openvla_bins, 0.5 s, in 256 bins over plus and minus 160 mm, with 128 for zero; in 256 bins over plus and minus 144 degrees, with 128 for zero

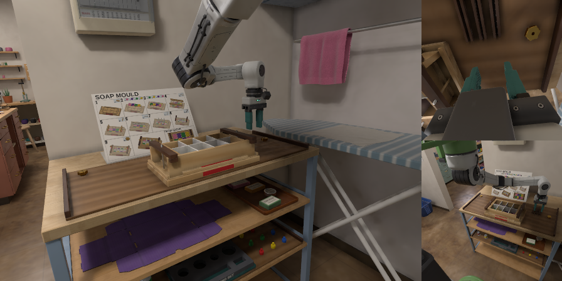R 185 -63 1039, 4 97 25, 84 -17 52, 45. Base. Camera 1162, -5 -96 -26

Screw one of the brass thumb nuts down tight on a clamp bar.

173 148 191 128 127 128 123 128 128 128
